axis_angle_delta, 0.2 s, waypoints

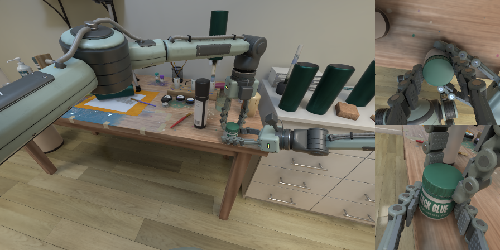R 567 -181 712, 56 76 -34, 80 -59 0, 48. L 571 -182 761, 1 0 -100, 6 -100 0, 47. Camera 155 -4 1069, 80 -4 -60, -5 -100 0

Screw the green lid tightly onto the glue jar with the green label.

right position: 0.1 -0.1 0.0; rotation: 0.09 -0.11 0.99 1.7; gripper: 3.8
left position: -0.2 0.2 -0.1; rotation: 0.51 0.00 -0.86 1.0; gripper: 6.4
